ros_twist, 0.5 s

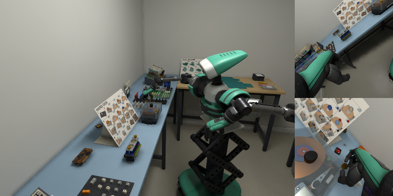R 444 -419 109, -1 -1 -100, 98 -21 -1, 16, tips 17 25 107, 17 69 107, 6 43 73, -10 40 64, -21 39 58. L 330 403 224, -1 -1 -100, -87 50 0, 21, tips 15 -22 125, 15 -72 126, 7 -43 74, -10 -40 66, -21 -39 60. Base. Camera 834 1078 762, -24 -90 -37, -96 26 -2

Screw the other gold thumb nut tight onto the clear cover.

right_twist: {linear: {x: 0.003, y: 0.001, z: -0.003}, angular: {x: 0.01, y: 0.00, z: 1.97}}
right_gripper: {position: 0.016}
right_thumb: {thumb_x: 0.000, thumb_y: 0.000, thumb_z: 0.000}
right_index: {index_x: 0.000, index_y: 0.000, index_z: 0.000}
right_middle: {middle_x: 0.000, middle_y: 0.000, middle_z: 0.000}
right_ring: {ring_x: 0.000, ring_y: 0.000, ring_z: 0.004}
right_little: {little_x: 0.000, little_y: 0.000, little_z: 0.000}
left_twist: {linear: {x: 0.000, y: 0.000, z: 0.000}, angular: {x: 0.00, y: 0.00, z: 0.00}}
left_gripper: {position: 0.021}
left_thumb: {thumb_x: 0.000, thumb_y: 0.000, thumb_z: 0.000}
left_index: {index_x: 0.000, index_y: 0.000, index_z: 0.000}
left_middle: {middle_x: 0.000, middle_y: 0.000, middle_z: 0.000}
left_ring: {ring_x: 0.000, ring_y: 0.000, ring_z: 0.000}
left_little: {little_x: 0.000, little_y: 0.000, little_z: 0.000}
cmd_vel: {linear: {x: 0.000, y: 0.000}, angular: {z: 0.000}}
